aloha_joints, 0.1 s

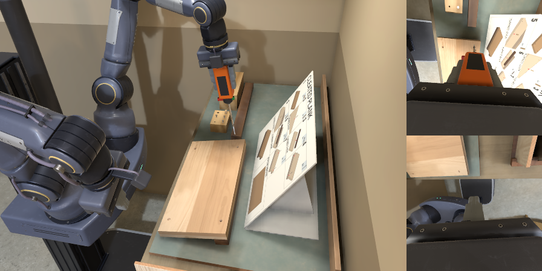R joints -3 -8 -14 105 -4 83 -11, 318 -292 260, 0 31 -95, 0 -95 -31, 0. L joints 3 12 26 93 -29 77 118, 444 182 275, 16 1 -99, 99 1 16, 42. Torso joints 523. Base. Camera 617 -713 798, -21 76 -61, 97 23 -6
[0.056, 0.207, 0.455, 1.624, -0.501, 1.344, 2.059, 0.38, -0.044, -0.140, -0.241, 1.826, -0.068, 1.445, -0.187, 0.00, 0.523, 0.000, 0.000, 0.000]

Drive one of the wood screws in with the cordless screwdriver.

[0.027, 0.235, 0.466, 1.627, -0.521, 1.325, 2.116, 0.29, -0.044, -0.141, -0.241, 1.827, -0.067, 1.446, -0.188, 0.01, 0.523, 0.000, 0.000, 0.000]
